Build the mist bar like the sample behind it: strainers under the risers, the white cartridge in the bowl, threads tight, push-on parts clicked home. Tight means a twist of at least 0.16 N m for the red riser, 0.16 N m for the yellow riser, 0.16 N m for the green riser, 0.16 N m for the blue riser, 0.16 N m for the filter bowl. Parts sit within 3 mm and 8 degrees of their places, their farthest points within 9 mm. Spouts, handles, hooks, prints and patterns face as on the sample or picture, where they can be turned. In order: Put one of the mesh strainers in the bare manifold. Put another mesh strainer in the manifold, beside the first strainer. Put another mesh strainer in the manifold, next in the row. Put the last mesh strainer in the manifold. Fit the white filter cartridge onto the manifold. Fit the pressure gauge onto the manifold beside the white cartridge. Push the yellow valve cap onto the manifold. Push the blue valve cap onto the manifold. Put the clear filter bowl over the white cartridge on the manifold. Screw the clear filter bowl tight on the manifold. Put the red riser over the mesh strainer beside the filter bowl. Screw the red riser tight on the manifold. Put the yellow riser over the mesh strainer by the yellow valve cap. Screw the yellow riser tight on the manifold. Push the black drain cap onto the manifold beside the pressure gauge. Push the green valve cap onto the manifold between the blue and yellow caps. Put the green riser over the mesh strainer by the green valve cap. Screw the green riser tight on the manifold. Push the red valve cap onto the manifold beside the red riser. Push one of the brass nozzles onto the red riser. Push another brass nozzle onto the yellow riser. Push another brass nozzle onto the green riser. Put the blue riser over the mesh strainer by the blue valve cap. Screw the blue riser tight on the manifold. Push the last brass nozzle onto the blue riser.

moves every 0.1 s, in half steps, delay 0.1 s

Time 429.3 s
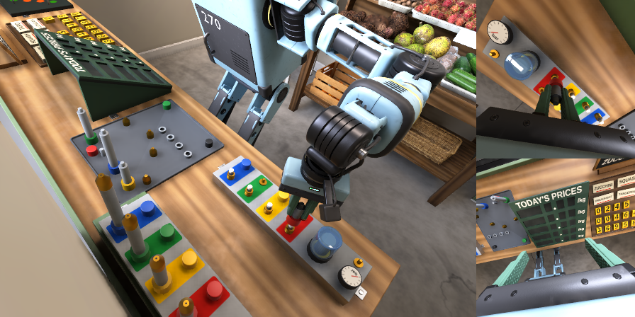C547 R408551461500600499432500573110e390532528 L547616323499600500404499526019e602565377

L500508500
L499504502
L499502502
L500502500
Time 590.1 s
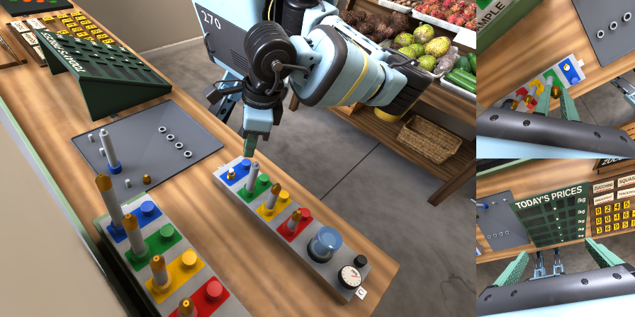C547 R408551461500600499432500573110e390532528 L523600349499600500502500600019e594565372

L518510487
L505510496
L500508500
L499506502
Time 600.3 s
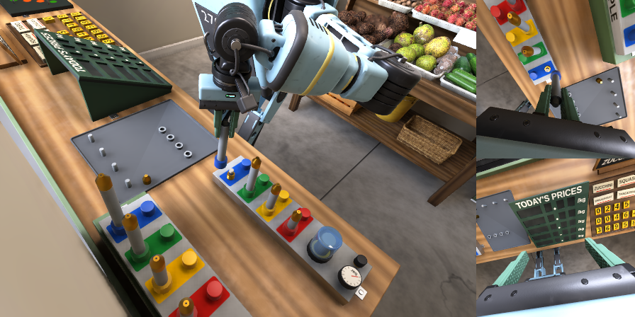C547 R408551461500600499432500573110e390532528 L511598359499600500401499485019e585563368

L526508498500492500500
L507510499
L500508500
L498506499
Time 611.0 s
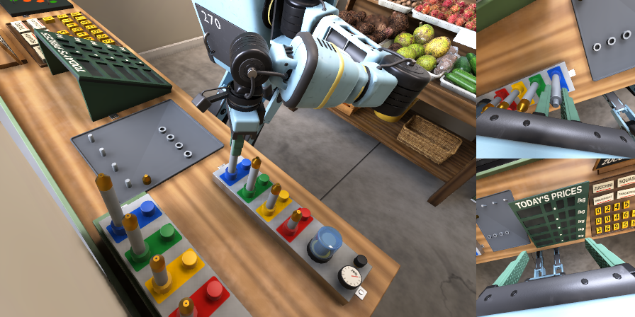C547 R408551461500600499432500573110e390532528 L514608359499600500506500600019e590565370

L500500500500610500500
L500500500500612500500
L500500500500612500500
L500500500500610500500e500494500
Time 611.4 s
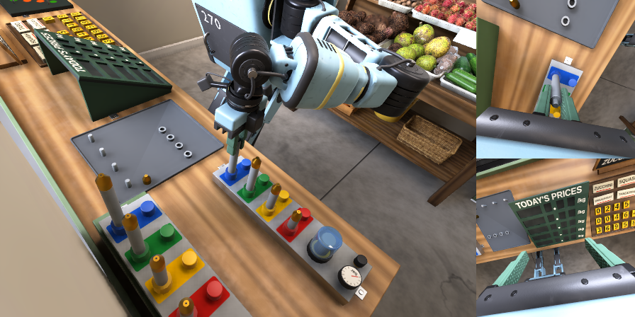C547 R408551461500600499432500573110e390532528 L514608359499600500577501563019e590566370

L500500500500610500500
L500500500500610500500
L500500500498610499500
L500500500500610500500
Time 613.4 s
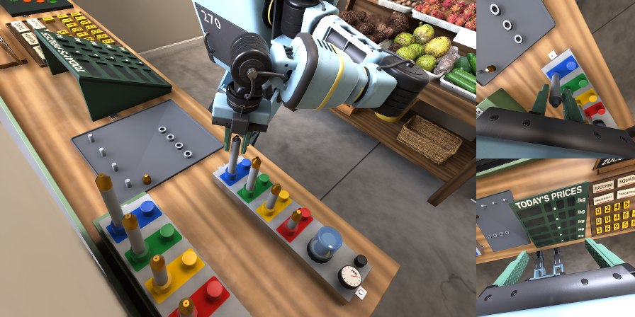C547 R408551461500600499432500573110e390532528 L514608359499600500600501500027e590566370

L500500500500390500500
L500500500500390500500
L500500500500390500500
L500500500500390500500
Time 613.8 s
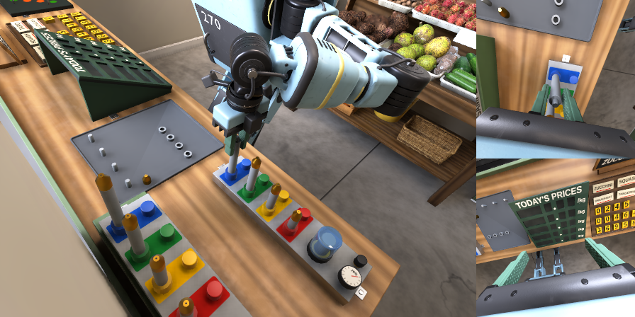C547 R408551461500600499432500573110e390532528 L514608359499600500561501580027e590565370

L500500500500390500500
L500500500500390500500e500494500
L500500500501390498500
L500500500500390500500
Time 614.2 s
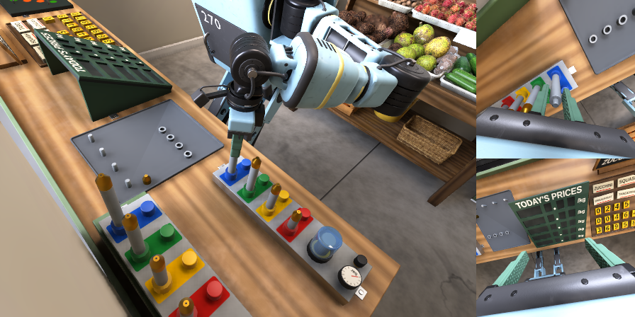C547 R408551461500600499432500573110e391532528 L514608359499600500484500599027e590565370

L500502500500390500500
L500500500500390500500
L500500500500390500500
L500500500500390500500
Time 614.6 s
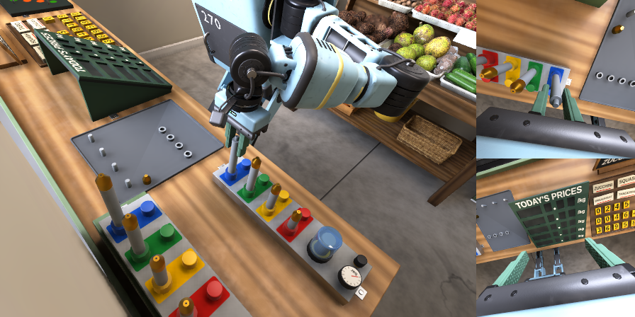C547 R408551461500600499432500573110e390532528 L514608359500600500423500564027e590565370

L500500500500390500500e500494500
L500500500500390500500
L500498500500390500500
L500500500500390500500
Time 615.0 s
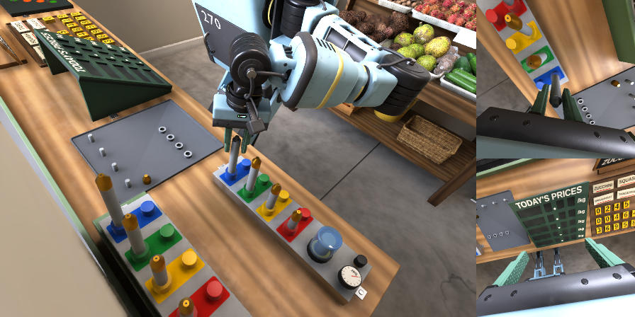C547 R408551461500600499432500573110e390532528 L514608359500600500402500478027e590565370

L500500500499390502500
L500500500500394500500
L500500500500406500500
L500500500500426500500e500494500
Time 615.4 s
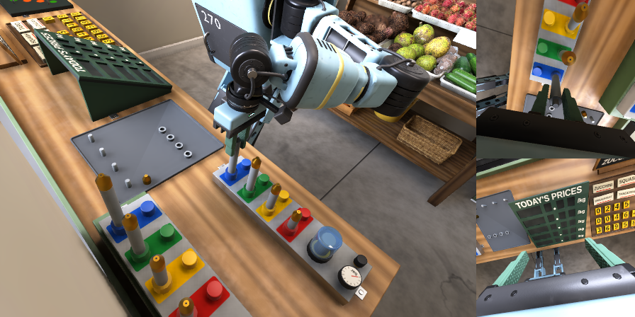C547 R408551461500600499432500573110e390532528 L514608359499600500438500421027e590565370

L500500500500456500500
hold
hold
L500500500500500500484
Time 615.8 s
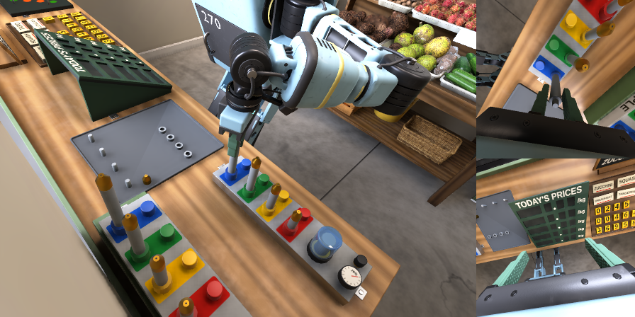C547 R408551461500600499432500573110e390532528 L514608359499600500462500408027e590565370

hold
hold
hold
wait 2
L500500500500530500500
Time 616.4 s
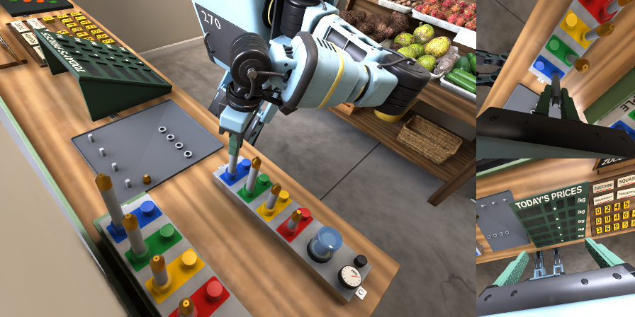C547 R408551461500600499432500573110e390532528 L514608359499600500462500408019e590565370

L500500500500562500500
L500500500500586500500
L500500500500602500500
L500500500500610500500
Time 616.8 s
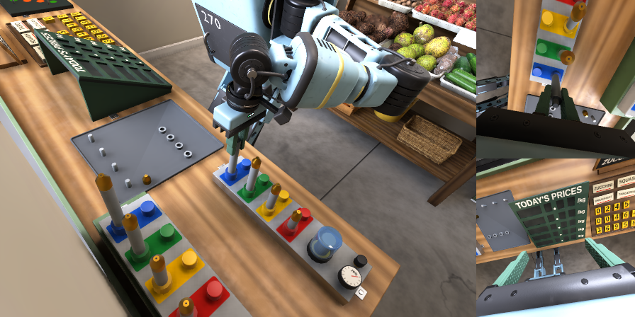C547 R408551461500600499432500573110e390532528 L514608359499600500423500436019e590565370

L500500500500610500500
L500500500500610500500e500496500
L500500500500610500500
L500500500500610500500
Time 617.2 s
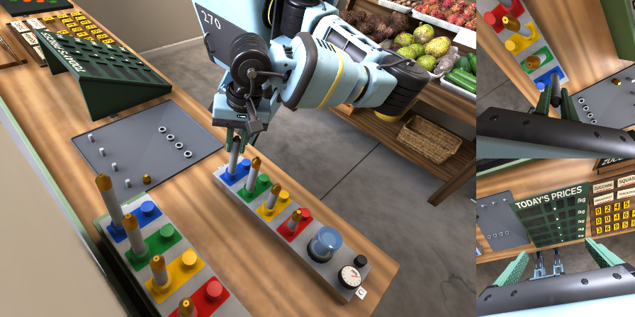C547 R408551461500600499432500573110e391532528 L514608359499600500402499522019e590565370

L500500500500610500500
L500500500500610500500
L500500500500610500500
L500500500500610500500e500494500
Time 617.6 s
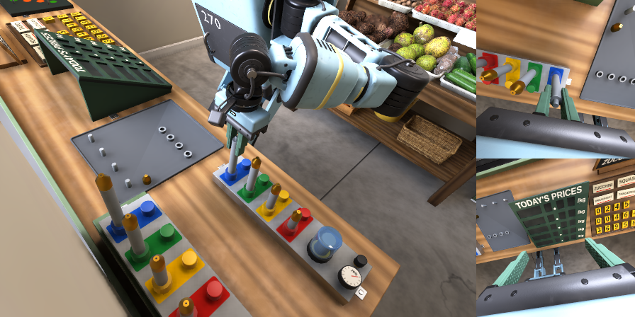C547 R408551461500600499432500573110e390532528 L514608359499600500440500580019e590565370

L500500500500610500500
L502500501500610500500
L500500500500610500500
L500500500500610500500
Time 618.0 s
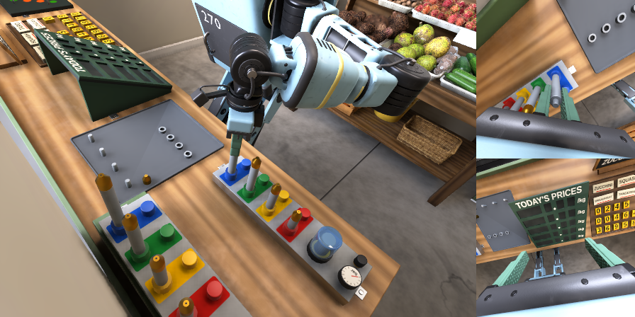C547 R408551461500600499432500573110e390532528 L514609359499600500527500596019e590565370

L500500500500610500500
L500500500500610500500
L500500500500610500500
L500500500500610500500e500494500
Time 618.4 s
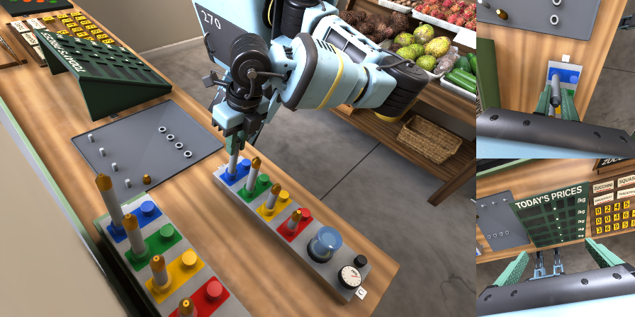C547 R408551461500600499432500573110e390532528 L514609359499600500588501547019e590566370

L500500500500610500500
L500500500500610500500
L500500500500610500500
L500500500500610500500
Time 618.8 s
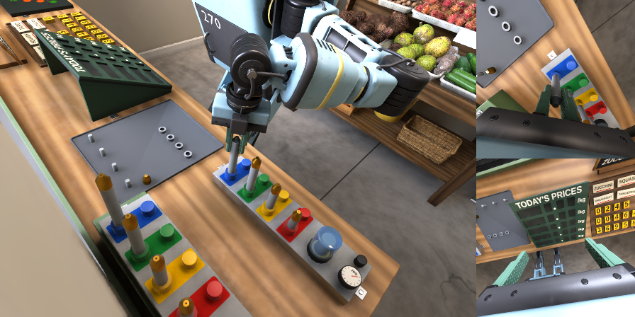C547 R408551461500600499432500573110e390532528 L514609359499600500595501468019e590565370

L500500500500608500500
L500500500500594500500
L500500500500574500510
L500500500500544500508
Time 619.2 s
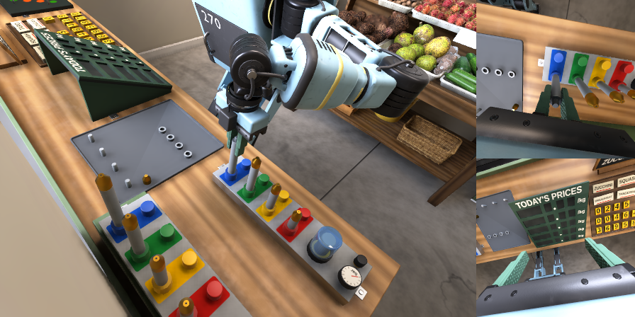C547 R408551461500600499432500573110e390532528 L514609359499600500553501415028e590566370

hold
hold
L500500500500494500500
L500500500500470500500e498492499
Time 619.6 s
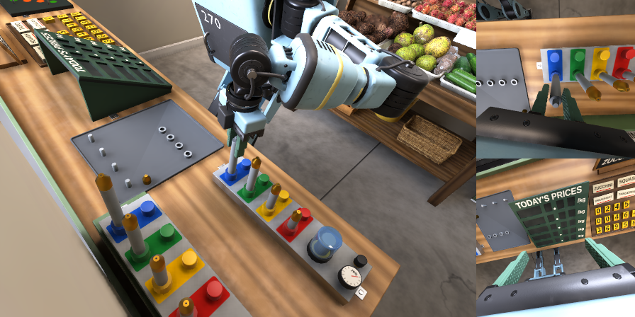C547 R408551461500600499432500573110e390532528 L514609359499600500548501412027e590566370

L500500500500442500500
L500500500500416500500
L500500500500400500500
L500500500500392500500
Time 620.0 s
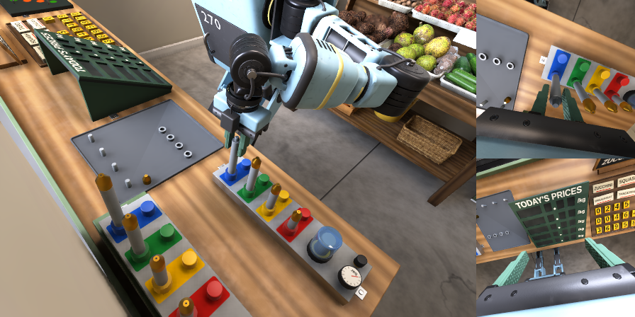C547 R408551461500600499432500573110e390532528 L514609359499600500588501452027e590565370

L500500500500390500500
L500500500500390500500
L500500500500390500500e500494500
L500500500500390500500
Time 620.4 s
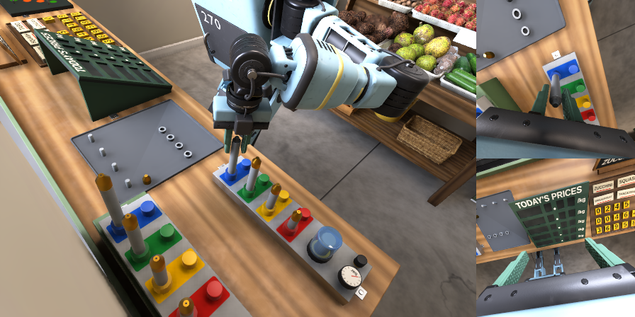C547 R408551461500600499432500573110e390532528 L514609359499600500598501521027e590566370

L500500500500390500500
L500500500500390500500
L500500500500390500500
L500500500500390500500
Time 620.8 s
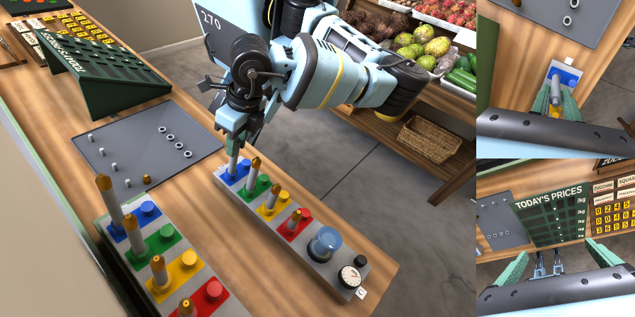C547 R408551461500600499432500573110e390532528 L514609359499600500543501590027e590565370

L500500500500390500500
L500500500500390500500e500494500
L500500500500390500500
L500498500500390500500
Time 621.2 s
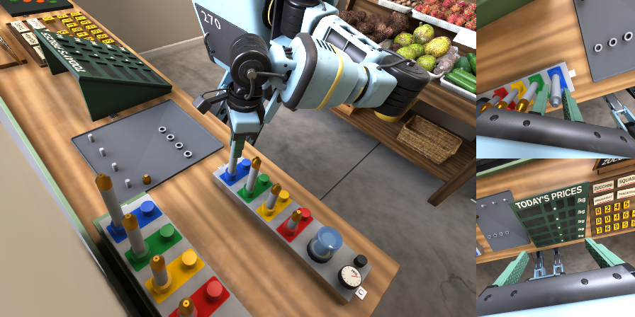C547 R408551461500600499432500573110e391532528 L514609359499600500464500593027e590565370

L500500500500390500500
L500500500500390500500
L500502500500390500500
L500500500500390500500
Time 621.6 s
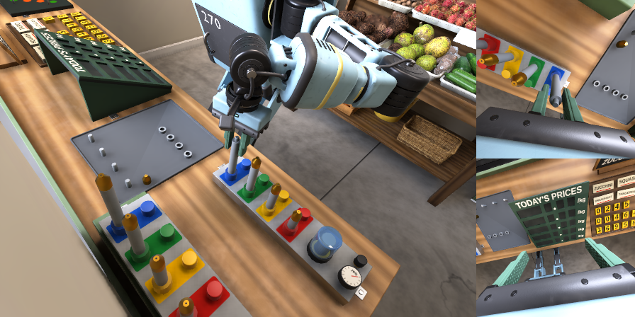C547 R408551461500600499432500573110e390532528 L514609359500600500408500538027e590565370

L500500500500390500500e500494500
L500500500500390500500
L500500500499390502500
L500500500499390502500
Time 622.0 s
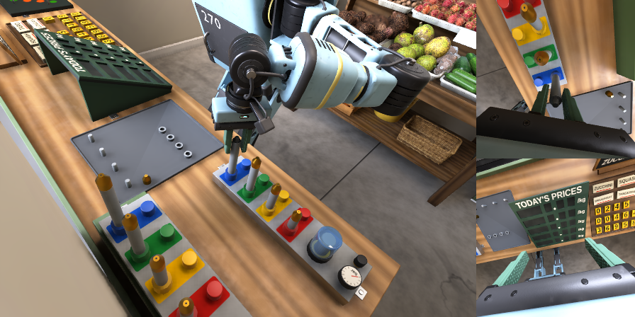C547 R408551461500600499432500573110e391532528 L514609359499600500409500459027e590565370

L500500500500394500500
L500500500500406500500
L500500500500424500500
L500500500500456500500
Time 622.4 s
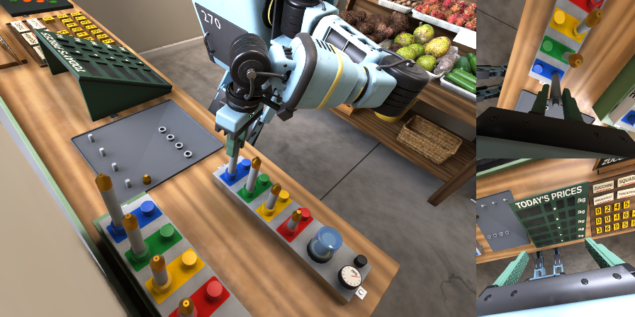C547 R408551461500600499432500573110e390532528 L514609359499600500456500410027e590565370

L500500500
hold
L500500500500500500484
hold
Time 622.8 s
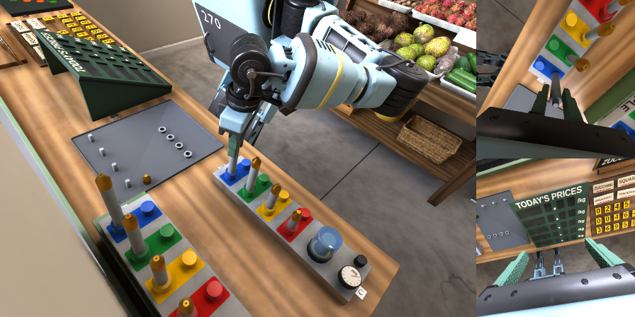C547 R408551461500600499432500573110e390532528 L514609359499600500462500408025e590565370

hold
hold
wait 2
L500500500500530500500
L500500500500560500500e500492500
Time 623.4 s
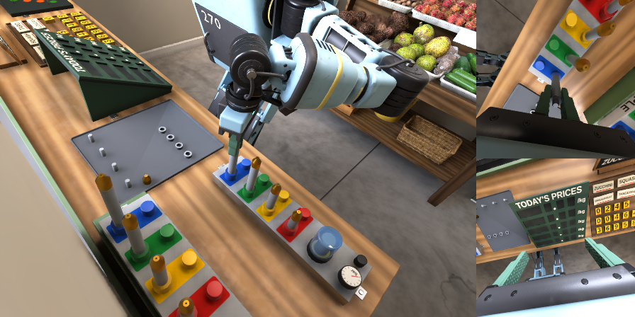C547 R408551461500600499432500573110e391532528 L514609359499600500455500411019e590566370

L500500500500584500500
L500500500500598500500
L500500500500604500500
L500500500500606500500
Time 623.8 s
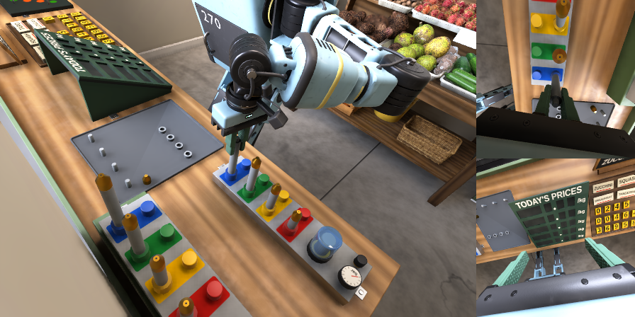C547 R408551461500600499432500573110e390532528 L514609359499600500409499460019e590565370

L500500500500608500500
L500500500500608500500
L500500500500606500500
L500500500500606500500e500494500
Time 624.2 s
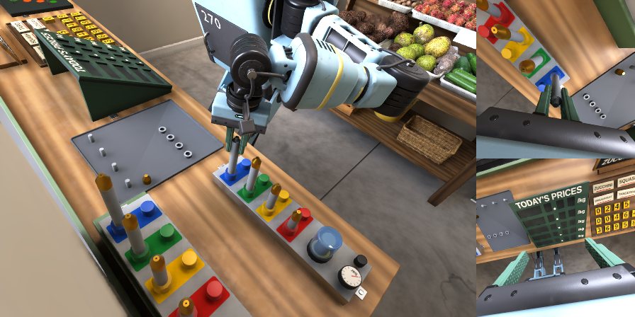C547 R408551461500600499432500573110e390532528 L514609359499600500404499527019e590565370

L500500500500606500500
L500500500500606500500
L500500500500608500500
L500500500500608500500
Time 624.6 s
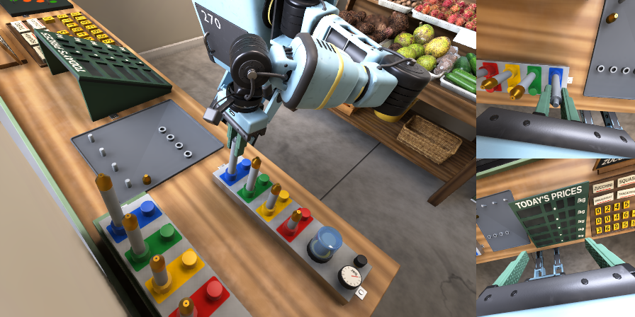C547 R408551461500600499432500573110e390532528 L514609359499600500460500592019e590565370

L500500500500606500500
L500500500500606500500
L500500500500608500500
L500500500500604500500e498494499
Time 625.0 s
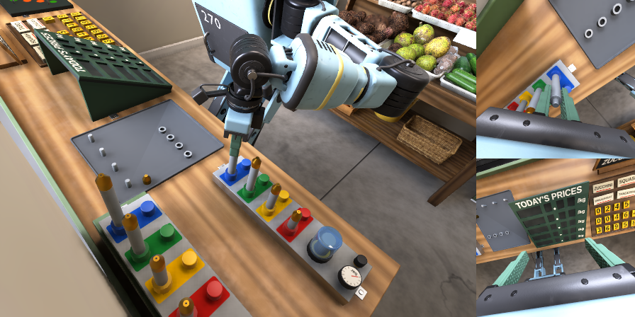C547 R408551461500600499432500573110e390532528 L514609359499600500537500593019e590566370

L500500500500592500500
L500500500500576500500
L500500500500556500500
L500500500500538500500
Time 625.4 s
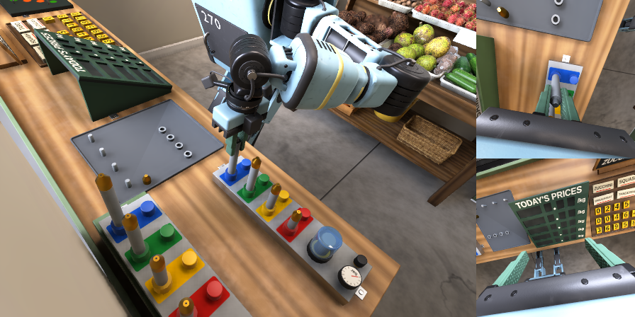C547 R408551461500600499432500573110e390532528 L514609359499600500581501559018e590565370

L500500500500520500500
hold
hold
L500500500500502500512
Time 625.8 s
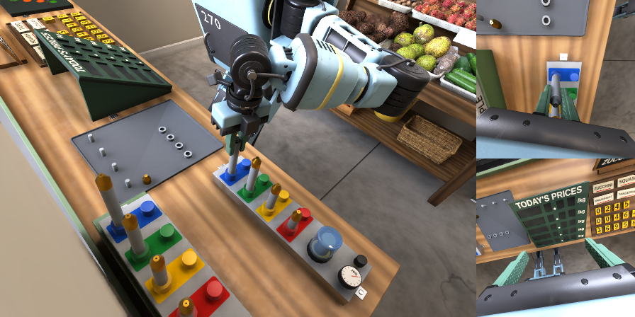C547 R408551461500600499432500573110e390532528 L514609359499600500586501552018e590565370

hold
hold
hold
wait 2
L500488500
